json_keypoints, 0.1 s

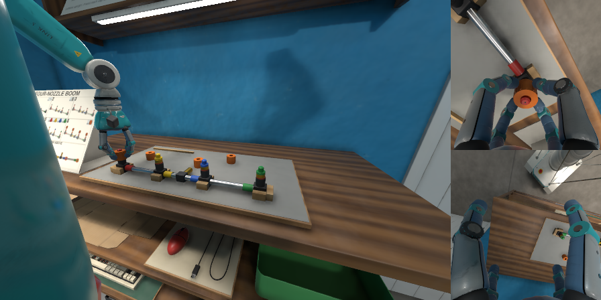R 418 -21 360, 0 0 -100, 0 100 0, 126, tips 0 -73 123, 72 0 123, 0 72 123, -72 0 123. L 198 600 75, 0 1 -100, -77 -63 0, 31, tips 0 22 123, 22 0 123, 0 -23 123, -22 0 123. Base. Head 47 19. Camera 140 68 233, 64 69 -33, 73 -68 0
{"right": {"points": [417.7, -21.1, 480.2, 417.6, -94.1, 360.2, 417.4, 52.0, 360.2], "thumb": [0.0, -72.6, 123.2], "index": [72.4, 0.0, 123.3], "middle": [0.0, 72.4, 123.3], "ring": [-72.4, 0.0, 123.3]}, "left": {"points": [198.3, 599.6, 195.5, 178.6, 584.2, 75.4, 217.8, 616.3, 75.5], "thumb": [0.0, 21.5, 123.3], "index": [22.3, 0.0, 123.4], "middle": [0.0, -22.6, 123.1], "ring": [-21.5, 0.0, 122.8]}, "base": [0.0, 0.0, 0.000], "head": [0.820, 0.331]}

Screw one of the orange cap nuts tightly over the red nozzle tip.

{"right": {"points": [417.7, -21.2, 480.2, 417.6, -94.1, 360.1, 417.5, 52.0, 360.2]}, "left": {"points": [198.7, 599.0, 195.3, 186.7, 573.4, 75.0, 210.9, 627.3, 75.6], "thumb": [0.0, 26.5, 123.3], "index": [26.6, 0.0, 123.4], "middle": [0.0, -25.6, 123.1], "ring": [-26.7, 0.0, 122.8]}}
